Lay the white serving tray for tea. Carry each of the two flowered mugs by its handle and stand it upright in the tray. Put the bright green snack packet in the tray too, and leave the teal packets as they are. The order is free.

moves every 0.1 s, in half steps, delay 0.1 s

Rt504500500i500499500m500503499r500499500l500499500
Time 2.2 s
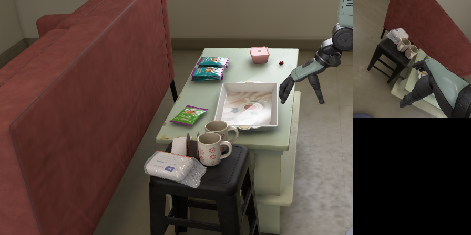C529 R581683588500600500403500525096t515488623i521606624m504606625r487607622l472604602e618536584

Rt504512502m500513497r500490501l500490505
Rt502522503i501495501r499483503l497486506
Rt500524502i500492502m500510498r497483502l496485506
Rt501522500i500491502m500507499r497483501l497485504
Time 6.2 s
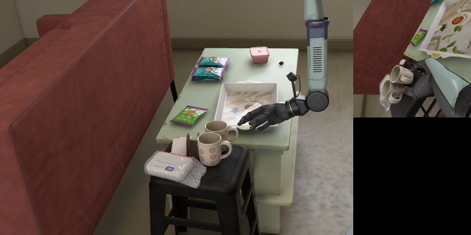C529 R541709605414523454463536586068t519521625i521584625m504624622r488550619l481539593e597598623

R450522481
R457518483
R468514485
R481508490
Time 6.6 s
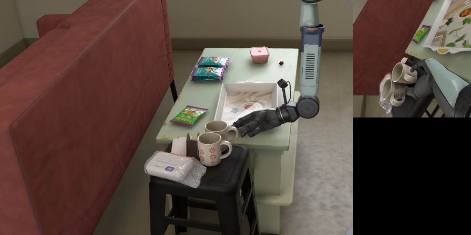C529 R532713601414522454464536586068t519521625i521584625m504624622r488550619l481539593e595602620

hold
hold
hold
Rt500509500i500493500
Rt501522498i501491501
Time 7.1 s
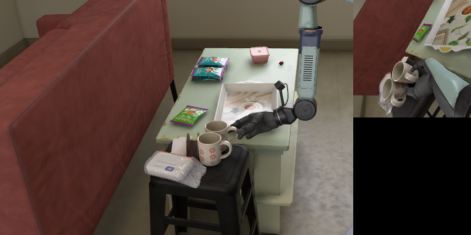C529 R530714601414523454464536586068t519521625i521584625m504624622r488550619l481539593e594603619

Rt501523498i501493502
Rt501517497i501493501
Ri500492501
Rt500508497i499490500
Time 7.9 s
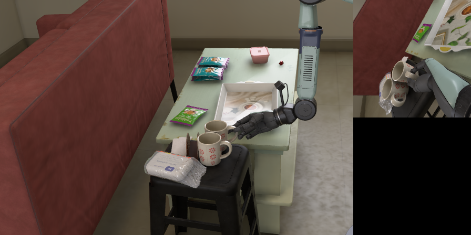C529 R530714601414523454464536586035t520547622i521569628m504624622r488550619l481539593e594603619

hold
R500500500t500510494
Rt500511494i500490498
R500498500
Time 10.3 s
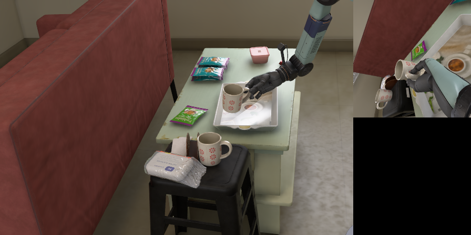C529 R550708662443512418426535557035t519544623i521564627m504624622r489553620l481539593e616611647

R503528507
hold
hold
hold
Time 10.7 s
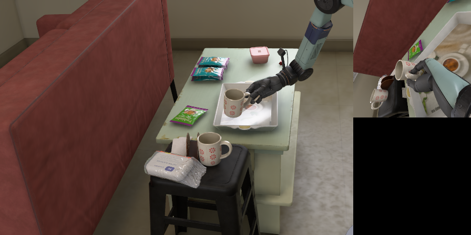C529 R551715664444512418425535557035t519544623i521564627m504624622r489553620l481539593e618619647

R500506500495500498500
R501514497490500496500
R503524497484500493500
R504528494483500494500
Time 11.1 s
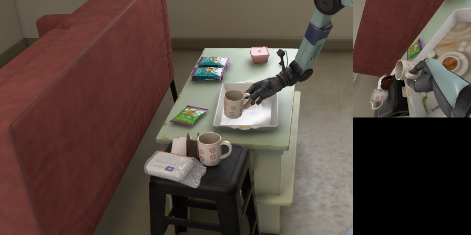C529 R551716664444510418426538555035t519544623i521564627m504624622r489553620l481539593e618619647

R503528497485500495500
R503526497488500496500
R502522499
R500518500
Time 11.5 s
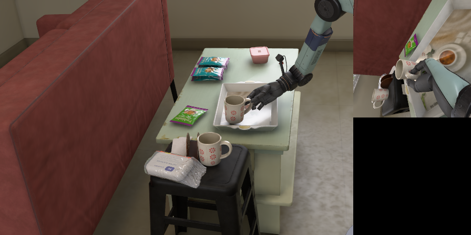C529 R552721663444505417428546552035t519544623i521564627m504624622r489553620l481539593e619625647

R500512500
hold
hold
hold
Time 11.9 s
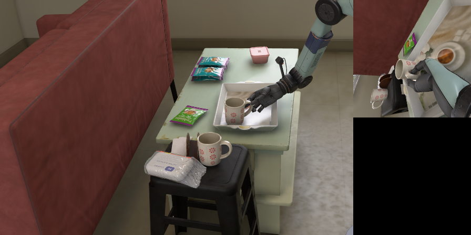C529 R552723663444505417428546551035t519544623i521564627m504624622r489553620l481539593e620628647

Rt502480503i500512501r499494497
Rt506479502i499512501r500492495
R500500500500500500500t505479501i499512501r500490494
Rt499483499i499510499r500499499
Rt496493500i500507499r500504502
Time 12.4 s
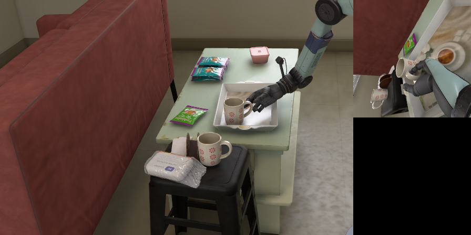C529 R552723663444504417428546551060t524525625i521576628m504624622r488545615l481539593e620628647

Rt495498500i501507499r500505503
Rt497503500i501507498r500503502
Ri502507498
Ri502507498
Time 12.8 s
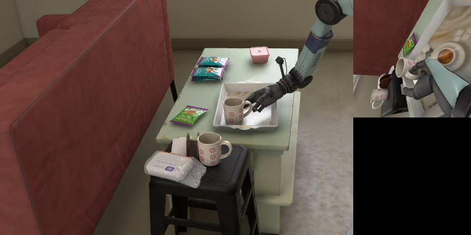C529 R552723663444505417428546551070t519519625i521584627m504624622r488549618l481539593e620628647

Ri501502499
Ri500498499
Ri499494500
Ri499496501
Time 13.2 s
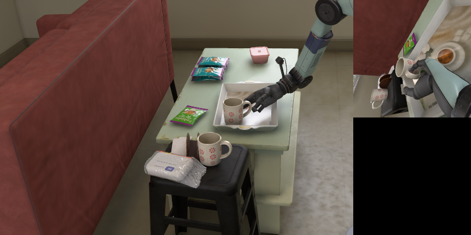C529 R552723663444505417428546551071t519520625i522588625m504624622r488549618l481539593e620628647

R501498502
R508494514
R519488527
R536474537
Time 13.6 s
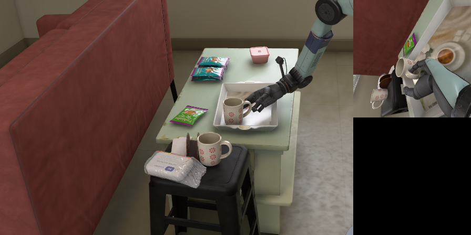C529 R552723663444505417428546551069t519520625i521584626m504624622r488549618l481539593e620628647

R548460533
R545438504502506499500
R533426465504512499500
R508418424506518498500
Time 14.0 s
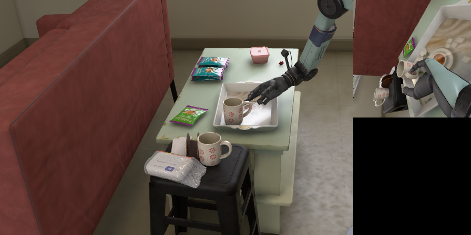C529 R559717669443505418428546552069t519520625i521584626m504624622r488549618l481539593e622622650

R491420396506522498500
R479422382507524497500e463370455
R476426376507526495500e466382447
R475434372507526495500e466398442
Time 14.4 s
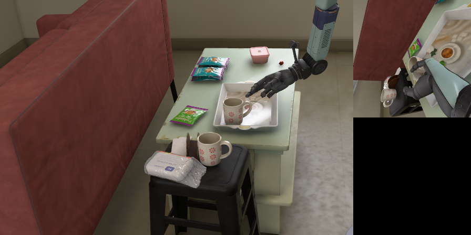C529 R559703654433509426436545563069t519520625i521584626m504624622r488549618l481539593e617598646

R473446369507528497500e468416442
R473462362507528497500e462440438
R472476358507528497500e456464432
R472496358507528497500e445490427
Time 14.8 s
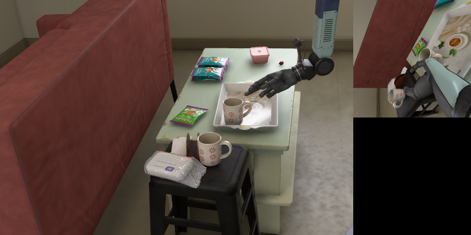C529 R554693632422514439449543575069t519520625i521584626m504624622r488549618l481539593e611582636

R470514361507530497500e437516424
R471534363507530495500e432542422
R472546365507530495500e432560417
R473554369507528497500e434574415
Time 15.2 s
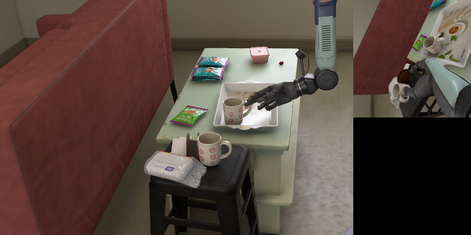C529 R548694608413518454464540584069t519520625i521584626m504624622r488550618l481539593e601583623

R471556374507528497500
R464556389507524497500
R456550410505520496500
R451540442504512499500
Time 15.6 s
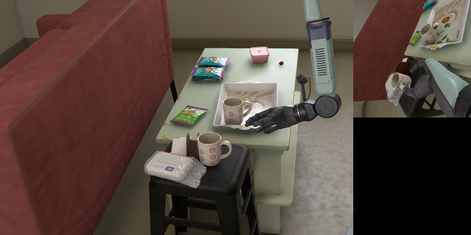C529 R543702589408521468477537590069t519520625i521584626m504624622r488550618l481539593e590596608

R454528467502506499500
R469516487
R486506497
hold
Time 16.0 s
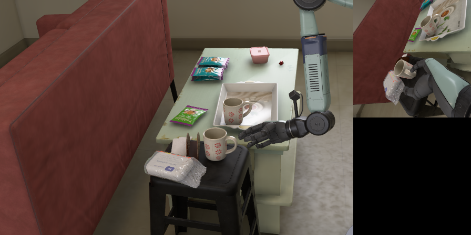C529 R535709579406522475484535592069t519520625i521584626m504624622r488550618l481539593e587603601

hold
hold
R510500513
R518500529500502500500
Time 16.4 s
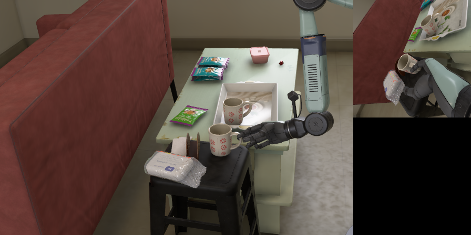C529 R534709579406523475484535592069t519520625i521584626m504624622r488550618l481539593e587603601

R530502548
R533502556
R531502550
R526500537500502500500
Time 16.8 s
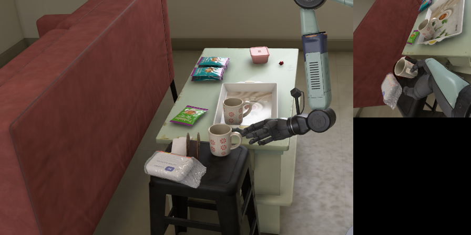C529 R538709585406523476485535592069t519520625i521584626m504624622r488550618l481539593e588602605

R514500520
R508500510
hold
hold
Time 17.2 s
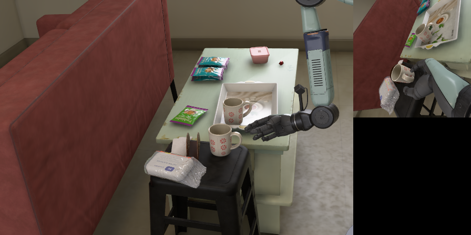C529 R542709591405523477486535592069t519520625i521584626m504624622r488550618l481539593e589602608

hold
R483508500
R466516501
R454522499
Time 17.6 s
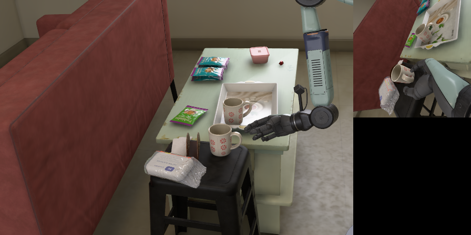C529 R540710591405523477486535592069t519520625i521584626m504624622r488550618l481539593e589602608

R454522499500498500500
R462518496
R471512497
R483508496
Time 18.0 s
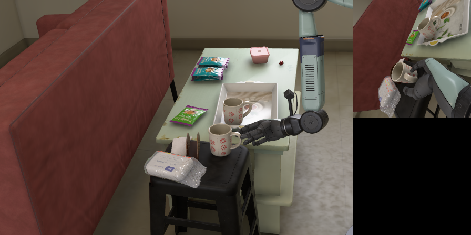C529 R533714591406523476485535592069t519520625i521584626m504624622r488550618l481539593e589605607

hold
hold
hold
Rt500508500i500493500
Rt500522498i500490501
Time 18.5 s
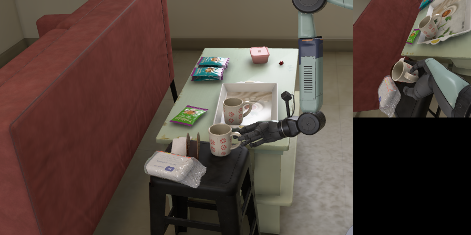C529 R531714590406523476485535592069t519520625i521584626m504624622r488550618l481539593e588606606

Rt501522498i501493502
Rt501519497i501493501
Ri500490500
Rt501507498i499488499
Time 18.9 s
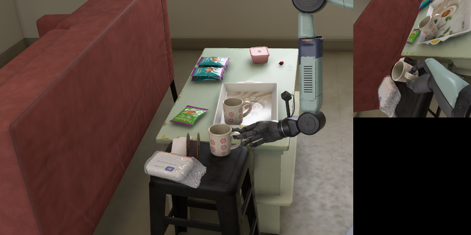C529 R531714590406523476485535592040t520543623i522573627m504624622r488550618l481539593e588606606

Rt501507498i499489499
Rt501508497i499488498
Rt501510496i500488498
Rt501511494
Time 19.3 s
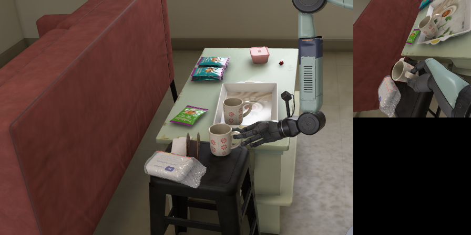C529 R532714590406523476485536592034t520545623i521565627m504624622r488550618l481539593e588606606

hold
hold
R500484500t501513493
R502468499
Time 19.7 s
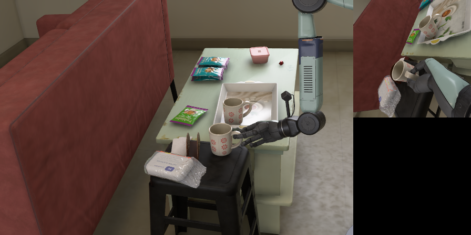C529 R532714590406523476485536592034t520545622i522564627m504624622r488550618l481539593e588606606

R506444500501502504500
R511430500502500510500
R515418511503498514500t500500502r500502501
R519418531504492516500r501504502
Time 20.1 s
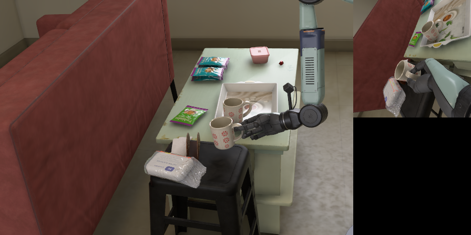C529 R533705590405520476484535592033t520546621i522565628m504624622r488549618l481539593e589600607

R525438568503486514500r501505502e526446537
R526460602502478510500t500505499r501506503
R527484627500474504500t500508496r500506503
R527494638499472503500t500508495r499505502
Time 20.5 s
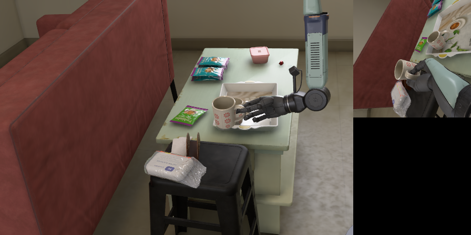C529 R536695599406515470476532591035t520544624i522562627m504624622r489551619l481539593e593590613

R528498640498472501500
R528500640498470501500e549492573
R530500639498470501500t501504499r500496498e547498565
R530500639500470500500t502505499r500494497e546506561
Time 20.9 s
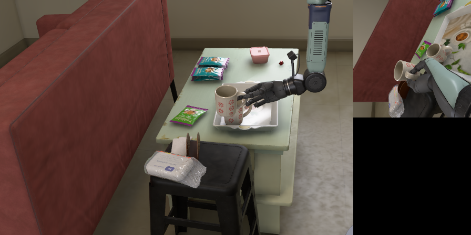C529 R542694625413513452458533585034t519544622i522563627m504624622r488552619l481539593e602587627

R529500637500470500500t502508498r500493496e545514559
R527500638500470500500t502511497r500498499e542524556
R527500638498470501500t500513495r499504502e539536554
R525500639498472501500t498513493r499510505e538546552
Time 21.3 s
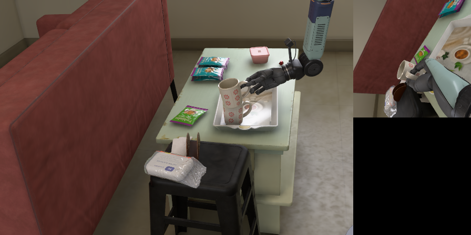C529 R547694649423513437444534575034t522545623i522563627m504624622r488544615l481539593e610588637

R525500639498472501500e537558550
R524502637498472501500
R524514626498474501500
R521528612498478501500
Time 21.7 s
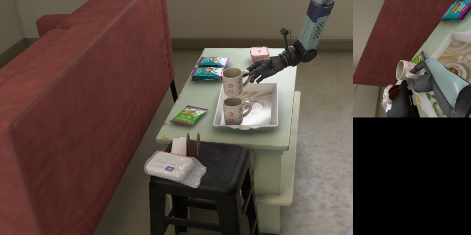C529 R552695672436512425432535564033t519546622i522564628m504624622r488551619l481539593e616598646

R516548584499484503500t501500500r501497499
R512562562501490502500r501496499
R509570538t502502500r501495499
R505570524t501506499r501499500
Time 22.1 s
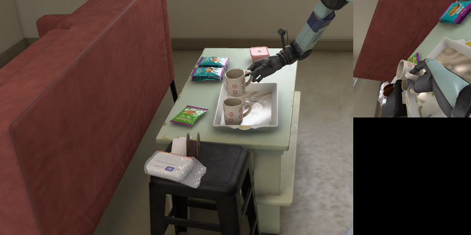C529 R555702685443512419426536557035t520544623i522563627m504624622r488548618l481539593e624617652

R503564514t500509497r500503502
R501552508t498511495r500509503
R500532506
R499514503t498502499r499505501
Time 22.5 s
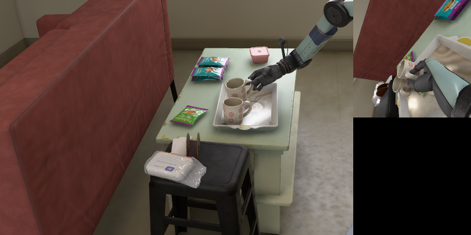C529 R556714689444512418426535557033t521545623i522563627m504624622r489548618l481539593e628632652

Rt499503498r498503501
Rt500504497
Rt500507496r498503502
R500500500498500501500t501509495
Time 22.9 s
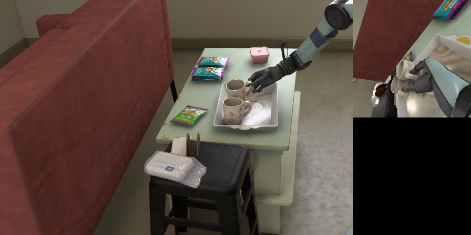C529 R556715689443512419426535557034t519544622i522562627m504624622r487550618l481539593e629635652

R501510497497500497500t501512495r500503502
R504520494495502493500
R504528490494502490500
R504528490493502488500
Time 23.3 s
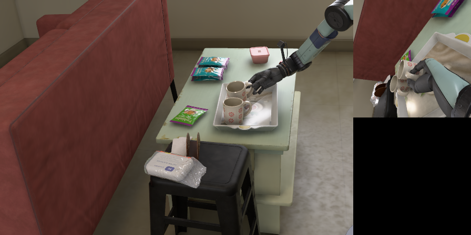C529 R556717689443512419427539557033t520545622i522563627m504624622r487552619l481539593e629636651

R503528490494502490500t500502500r501498498
R502526495495502493500t500503500r502496497
R503524497t500504500r502495496
R501520497t501509498r502496498
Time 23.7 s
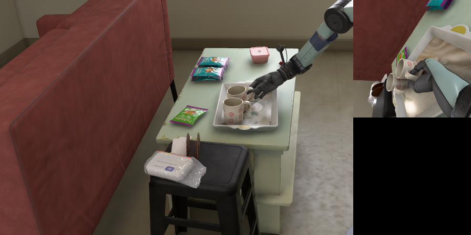C529 R557722687443512419430545556034t520543623i522560627m504624622r489549617l481539593e629637651

R502514499t501512496r500500501
Rt501515493r499502502
hold
hold
